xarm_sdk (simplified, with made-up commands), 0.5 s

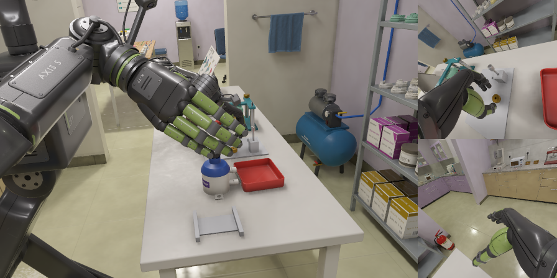R 418 -345 328, 73 19 -66, 24 -97 0, 96, tips 15 -12 123, 21 106 124, 4 106 125, -13 107 122, -28 104 102. L 534 172 66, 1 0 -100, -77 -63 -1, 38, tips 15 -20 124, 23 -73 125, 6 -73 125, -10 -40 66, -22 -39 59. Base. Camera 355 -784 497, 9 91 -41, 99 -13 -6
right.set_servo_cartesian([418.0, -344.8, 328.3, -179.9, -49.1, 14.1])
right.set_gripper_position(850)
right.move_thumb(15.0, -12.0, 123.1)
right.move_index(21.1, 105.7, 124.2)
right.move_middle(4.0, 106.4, 125.3)
right.move_ring(-12.5, 106.7, 121.6)
right.move_little(-28.1, 104.4, 102.2)
left.set_servo_cartesian([533.9, 171.8, 66.0, -179.6, 0.0, -50.6])
left.set_gripper_position(336)
left.move_thumb(15.0, -20.2, 123.9)
left.move_index(23.3, -73.1, 125.3)
left.move_middle(5.9, -73.3, 125.2)
left.move_ring(-9.9, -40.1, 65.7)
left.move_little(-21.6, -39.4, 59.2)
base.move(0.0, 0.0, 0.0)

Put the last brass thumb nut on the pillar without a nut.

right.set_servo_cartesian([418.3, -345.3, 327.9, -179.9, -49.1, 14.0])
right.move_thumb(14.9, -12.0, 123.1)
right.move_index(21.1, 105.6, 124.2)
right.move_ring(-12.6, 106.7, 121.6)
right.move_little(-28.2, 104.3, 102.2)
left.set_servo_cartesian([535.3, 173.4, 65.2, -179.6, 0.0, -50.6])
left.set_gripper_position(338)
left.move_thumb(15.0, -20.0, 123.9)
left.move_ring(-9.9, -40.2, 65.8)
left.move_little(-21.4, -39.4, 58.9)
base.move(0.1, -0.1, 0.0)
